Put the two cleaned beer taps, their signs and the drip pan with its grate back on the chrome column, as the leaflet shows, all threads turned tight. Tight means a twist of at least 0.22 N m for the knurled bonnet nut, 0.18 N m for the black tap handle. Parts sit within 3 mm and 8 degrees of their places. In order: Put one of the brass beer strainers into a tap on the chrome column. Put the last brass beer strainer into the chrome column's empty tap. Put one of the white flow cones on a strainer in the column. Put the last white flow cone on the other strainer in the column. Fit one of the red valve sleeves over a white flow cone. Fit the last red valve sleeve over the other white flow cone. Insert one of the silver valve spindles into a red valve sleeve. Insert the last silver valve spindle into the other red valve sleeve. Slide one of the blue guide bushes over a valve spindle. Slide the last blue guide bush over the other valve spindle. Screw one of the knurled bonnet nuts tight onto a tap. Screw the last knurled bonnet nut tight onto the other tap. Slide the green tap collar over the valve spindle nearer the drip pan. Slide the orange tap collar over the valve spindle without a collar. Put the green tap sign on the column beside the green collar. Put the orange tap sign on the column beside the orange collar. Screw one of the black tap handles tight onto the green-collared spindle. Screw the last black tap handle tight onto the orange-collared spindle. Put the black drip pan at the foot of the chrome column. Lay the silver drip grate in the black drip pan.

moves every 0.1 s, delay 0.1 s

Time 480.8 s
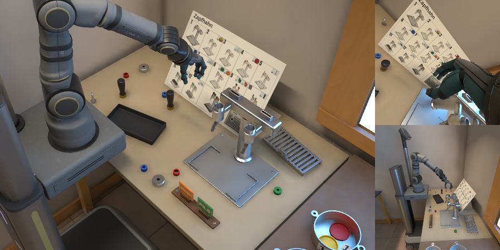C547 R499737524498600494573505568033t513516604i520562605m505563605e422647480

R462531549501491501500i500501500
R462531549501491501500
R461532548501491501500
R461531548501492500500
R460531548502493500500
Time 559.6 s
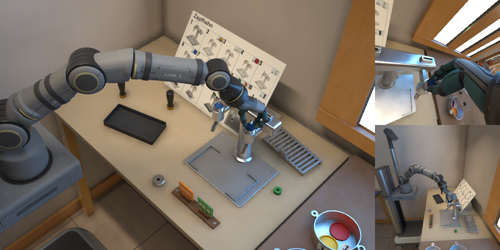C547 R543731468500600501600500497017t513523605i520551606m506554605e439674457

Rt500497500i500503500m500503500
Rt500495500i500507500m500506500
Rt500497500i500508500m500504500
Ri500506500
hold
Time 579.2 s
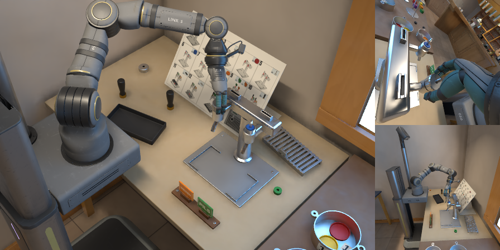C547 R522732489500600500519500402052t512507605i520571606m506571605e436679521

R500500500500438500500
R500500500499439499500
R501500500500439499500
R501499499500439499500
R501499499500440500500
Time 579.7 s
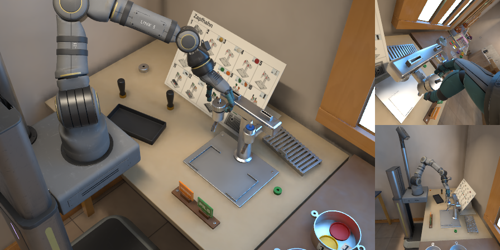C547 R522732489500600500590500456052t512507605i520571606m506571605e424657501

R501499500500442500500
R501501500500447500500
R501504499500452500500
R501504499499455500500
R501502500499452500500
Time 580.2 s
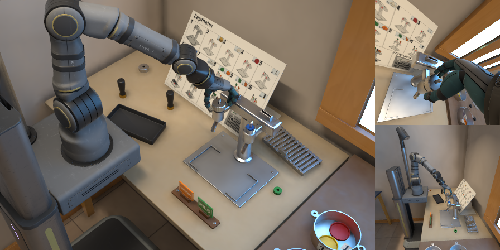C547 R521732489499600500595501531052t512507605i520571606m506571605e431646469

R502499500500447499500
R502499500501442499500
R502499500501440499500
R501499499500454499500e533509476
hold
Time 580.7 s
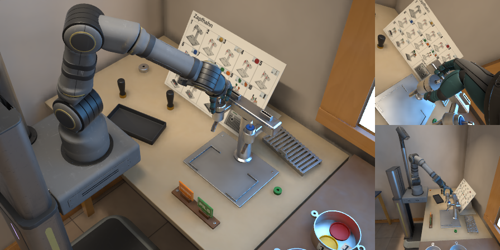C547 R522732489500600500543500590052t512507605i520571606m506571605e444649459

R500499499500492500500
R500500501
hold
R501500501500499500500
R501500501500483500500
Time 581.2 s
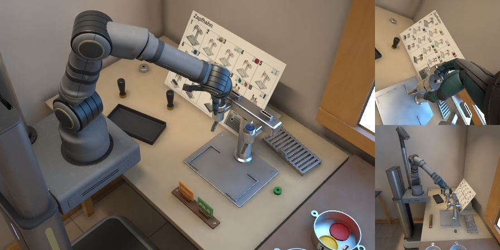C547 R522732489500600500536500593052t512507605i520571606m506571605e446649457

R500500500500465500500
R502500496500463500500
R504500491
R512500488
R521500486
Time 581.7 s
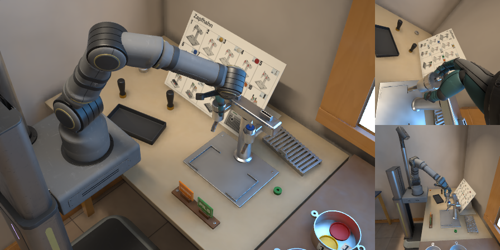C547 R523732487500600501501499600053t512507605i520572606m506571605e455654452

R523500480499500500500
R517501471
R501500468i499494500
R485500470i500492500
R471500481i501493500
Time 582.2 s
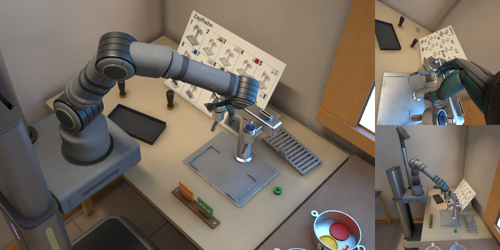C547 R528732476500600500501500600053t512507605i518573605m506571605e458656449

R463500492
R465501507i502499500
R469501520i501502500m501505500
R483502531m501508501
R499502536m501512501
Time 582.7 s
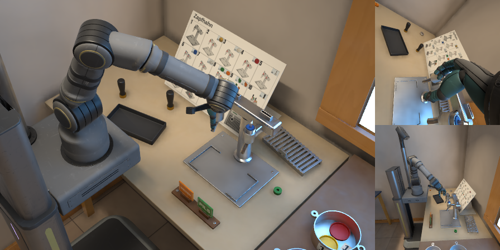C547 R514732478501600500501500600048t512507605i520570605m506565604e447650454

R517502531m500512501
R530501521i500501500m500509500
R537501507m498505500
R537501496
R528500483m499497500
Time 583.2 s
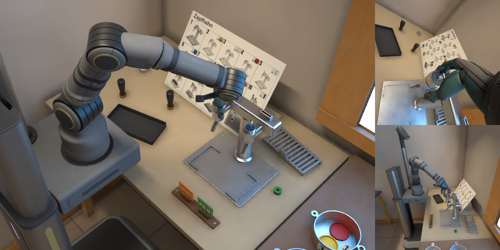C547 R525733486500600500500500600057t512507605i521576605m506577605e457655452

R518500472i498495500m500495500
R500500468i499493500m500495500
R484500470i500492501
R470500481i501493501
R463500492m500499500
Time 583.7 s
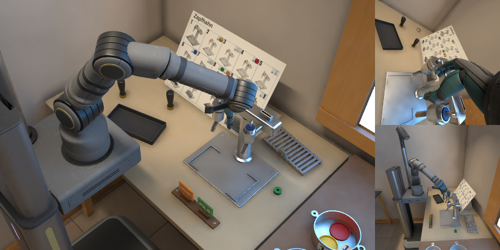C547 R525733474500600500501500600052t512507605i518569605m505572605e456655449

R465501507i502499500
R469501521i501502500
R483501532i500503500m502508501
R498502537m501512502
R517502533m500513501
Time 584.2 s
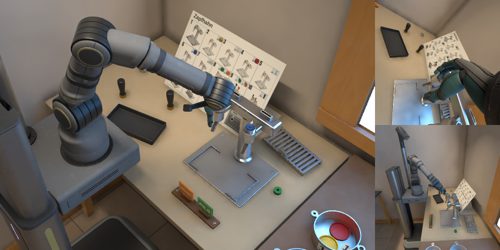C547 R514733481500600500501500600050t512507605i520571606m507568605e448650454

R528501525i500499500m499505501e524512491
R526501518i500501500m498498500e521511492
R513501513501499500500t501504500i500499500m499493500
R502501509500489500500t501506500i500498500m499493499
R499500505500474500500t500499500i500500499m500499500
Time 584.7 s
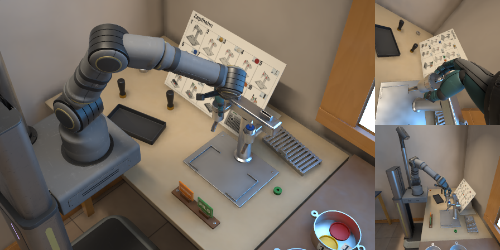C547 R522733489500600500498500600048t513509605i520570606m506569606e455654452

R499500502500463500500t500500499i500500499m500499500
R500500500500459500500i500499500m500501500
R500500500500469500500t500501500
R500500500500482500500
hold
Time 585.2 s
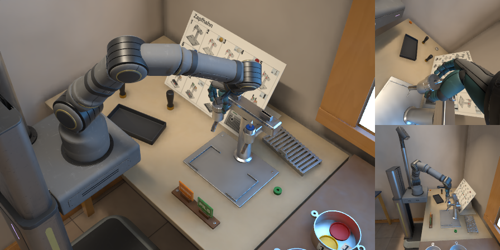C547 R522733490500600500452500588047t513509605i520569605m505569605e465661450

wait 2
Rt500501500i500499500m500498500
Rt500504500i500495500m500495500
R500500501
Rt500504500i500495500m500495500
Rt500499500i500495500m500495500
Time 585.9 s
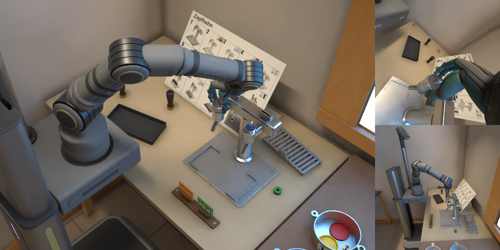C547 R521733489500600500451500587041t513512605i520565606m505565605e466661450

Ri500495500m500495500
Ri500495500m500495500
Rm500495500
Rt500504499i500498499m500499499
Rt501515498i500494498m500495498
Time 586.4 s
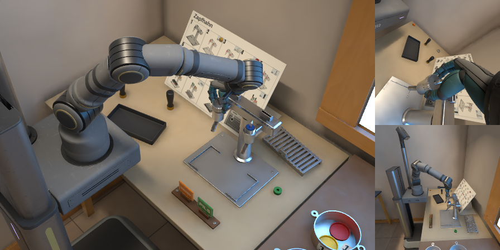C547 R521733490500600500451500587037t513510605i520560605m505559605e466661450

Rt501524495i499490497m499491496
Rt501526494i499488497m499489496
R500499500500501500500t501526494i498487497m499487496
R501499501500511500500t501525494i498486497m500487496
R501499501500524500500
R501499501500536500500
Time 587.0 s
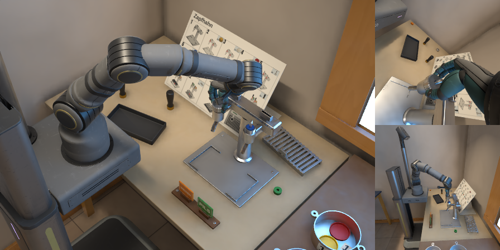C547 R521733490500600500460500592033t513513604i520559605m505559605e463659450

R501500500500540500500
R502500500500541500500
R502499500500541500500
R502499500500542500500
R502499500500542500500
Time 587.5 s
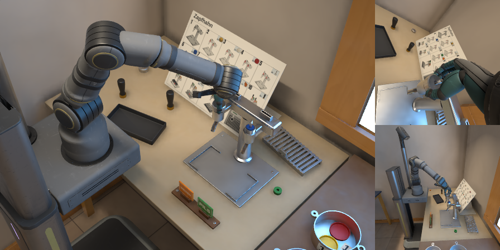C547 R522733490500600500520500598033t512513605i520558605m505559605e450651455

R501499500500541500500
R501499500500541500500
R501500500500541500500
R501499500500541500500
R501499499500541500500
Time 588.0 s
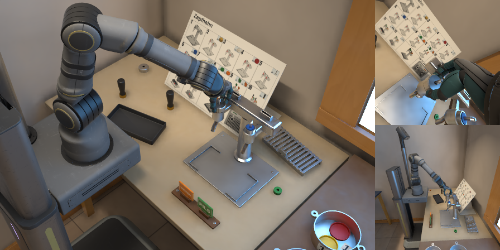C547 R522733490500600500573500568033t512513604i520558605m505559605e438647463

R501500499499541500500t504526493
R501499499500540500500
R501499500500539500500e485500520
R501498500501539500500
R501498500500541500500
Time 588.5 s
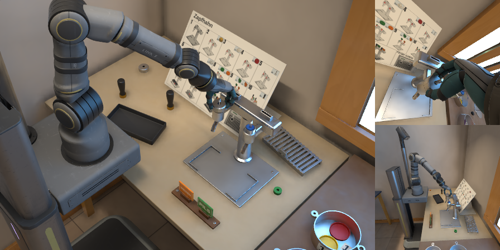C547 R522733489500600500599500517033t512513604i520558606m505559605e430646471

R500499500500542500500e485513561
R500499500500542500500
R500500500500542500500
R500499500500542500500
R500499500500542500500
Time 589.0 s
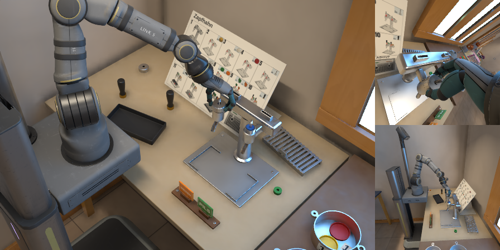C547 R522733489500600500590499456033t512513604i520559606m505559606e426655498

R500499500500542500500
R500499500501542500500
R500499500501542500500t505525494
R500499500501542500500
R499499500500541501500
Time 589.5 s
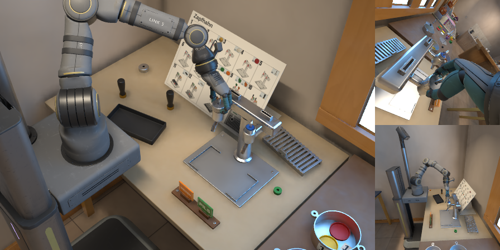C547 R522733488501600500547500412033t511513604i520558606m506559606e430670515

R499499500500541501500
R499499500500541501500
R499499501500536500500
R499499501500527500500t509525494i498487496m499486494
R499499501501520500500
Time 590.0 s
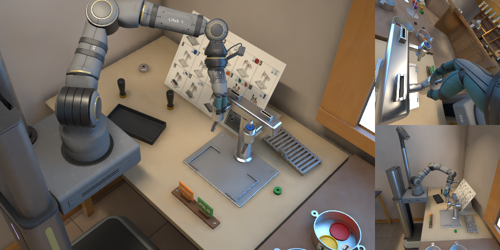C547 R522734488500600499494499400033t508514604i521558606m506560606e442680520

R499499501501516500500
R500499500500495500500t512524494i497486496m499485494
hold
Rt513525494
R501499500500498500500
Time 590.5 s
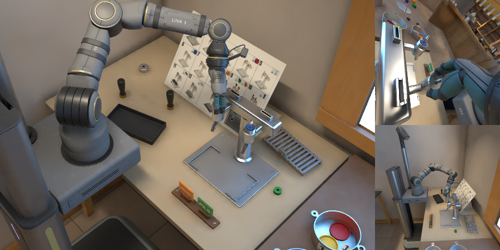C547 R521734488500600499493499400033t512514604i522558606m505559605e443680520

hold
Rt505514498i498492498m500492498
Rt500501500i500499500m500499500
Rt500499500i500501500m500501500
Rt501499500i500502500m500501500
Rt501498500i500502500m500501500
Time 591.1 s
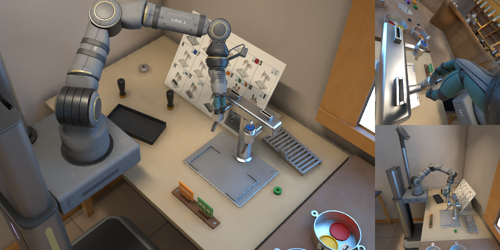C547 R522733488500600499493499400038t512511604i522561606m505562606e443680520

Rt501498500i500502500m500502500
Rt501494499i499510499m500508499
Rt501495500m500510499
Rt501498500m500507499
Ri499503500m500503500
R500495500
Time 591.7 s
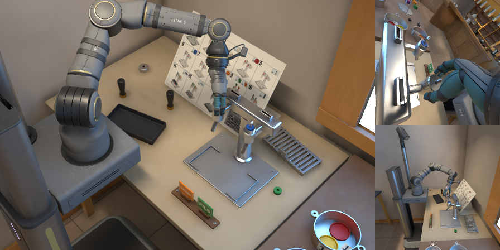C547 R522733488500600499493499400051t513507604i521571605m505571605e443680520

R500484500
R498473502500498500500t500499500i499501500m500501500
R492466506500495500500
R481468513500490500500i500501500
R468477523500485500500
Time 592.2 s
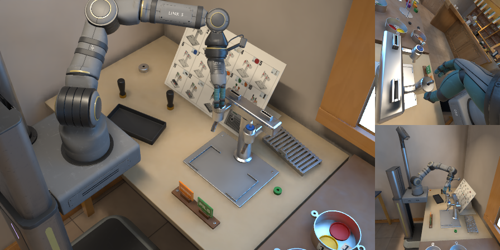C547 R519723490500600499498499400053t513507604i520572605m505572605e438676518

R459487531500480500500
R454495536501477500500
R454500538501476500500
R454504538501476501500
R456507540500476501500
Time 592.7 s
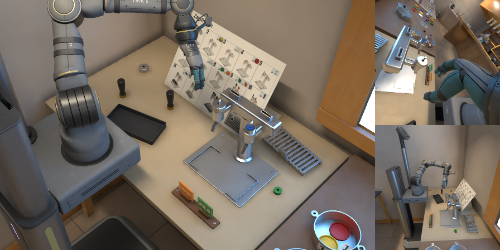C547 R500720505501600500530500405053t513507604i520572605m505572605e412672515

R457509541500476501500
R459512543500476501500
R461514544500476501500
R463517546500476501500
R466520547500476501500
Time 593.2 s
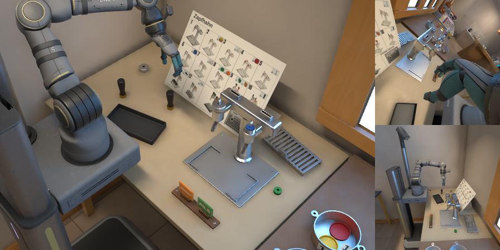C547 R483726524501600500562500422053t513506604i520572605m505572605e395673507

R469522547501476501500
R472524548501476501500
R475526548501476501500
R477527548500475500500
R480528547500476500500
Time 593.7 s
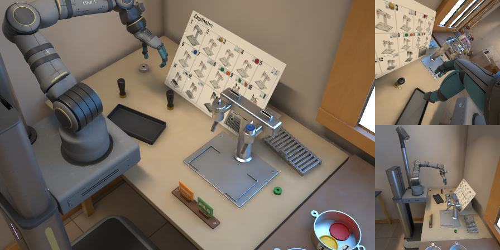C547 R470736545500600500586500449053t513506604i520572605m505572605e389675505

R482529546500475500500
R485530545501476501500
R487530545501476501500
R489530544501476501500
R490530543501476500500
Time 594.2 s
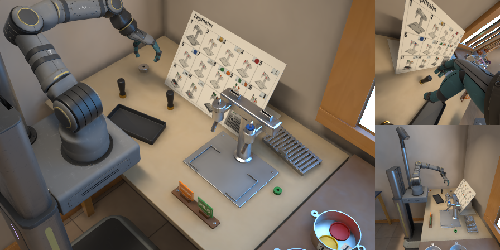C547 R463749565499600500598500483053t513506604i520572605m505572605e390680509

R491531542501476500500
R493531541500476500500
R494531541500475500500
R495531541500475500500
R495532541501475500500
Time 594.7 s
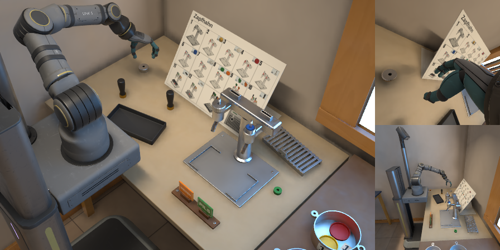C547 R460763583500600499598500519053t513506604i520572605m505572605e394686516

R496534540501476500500
R496536540501476500500
R496541539501476500500
R497542533501480500500
R499541521501487500500
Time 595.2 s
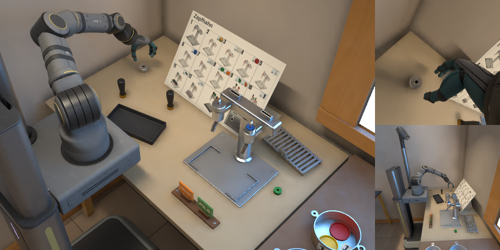C547 R457779600500600499586500552053t513506604i520572605m505572605e403696524

R501533510501493501500
hold
R502507501
R501501499500500500500
hold
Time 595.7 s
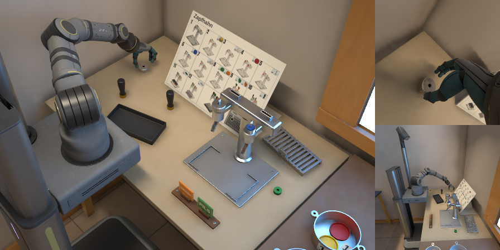C547 R457788603500600500582500557053t513506604i520572605m505572605e406701526

hold
R501505499
R501512499
R501515499
R501514500
